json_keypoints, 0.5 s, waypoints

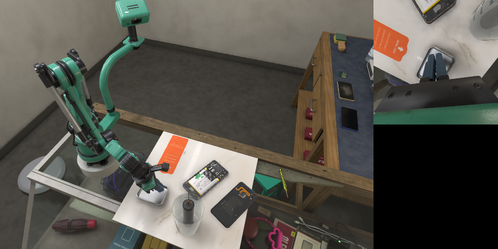R 258 -43 53, 29 22 -93, 62 -79 1, 2. Camera 462 -348 728, -24 64 -74, 94 35 0
{"arm": {"points": [222.6, -69.6, 165.2, 250.8, -34.6, 53.3, 264.6, -52.3, 53.5]}}

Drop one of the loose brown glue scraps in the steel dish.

{"arm": {"points": [215.7, -71.9, 154.9, 241.3, -34.9, 42.9, 257.5, -54.9, 43.0]}}
